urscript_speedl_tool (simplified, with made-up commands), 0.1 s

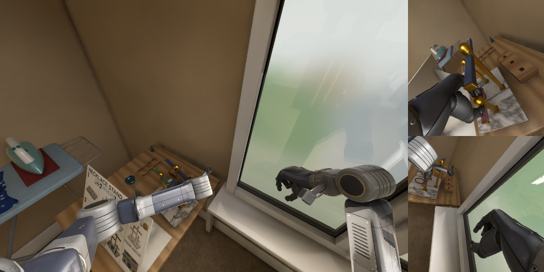R 268 480 285, 0 100 0, -35 0 94, 11, tips 15 29 124, 15 65 125, 6 43 74, -10 40 66, -22 39 60. L -117 665 382, -10 99 3, 82 10 -56, 29, tips 15 -25 124, 24 -69 126, 7 -69 125, -10 -41 64, -22 -39 57. Base. Head 4 39. Camera 1544, 0 63 77, 100 0 0

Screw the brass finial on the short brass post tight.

right: speedl(in_tool([-0.004, -0.001, 0.001, 0.00, 0.00, 0.00]), a=5)
right: rq_move(227)
right: set_thumb([0.000, 0.000, 0.000])
right: set_index([0.000, 0.000, 0.000])
right: set_middle([0.000, 0.000, 0.000])
right: set_ring([0.000, 0.000, 0.000])
right: set_little([0.000, 0.000, 0.000])
left: speedl(in_tool([-0.001, 0.007, 0.000, -0.05, -0.07, -0.68]), a=5)
left: rq_move(205)
left: set_thumb([0.000, -0.026, 0.000])
left: set_index([0.000, 0.035, 0.000])
left: set_middle([0.000, 0.025, 0.000])
left: set_ring([0.000, -0.001, 0.011])
left: set_little([0.009, 0.000, 0.012])
set_base([0.000, 0.000, 0.00])
set_head([0.00, 0.00])
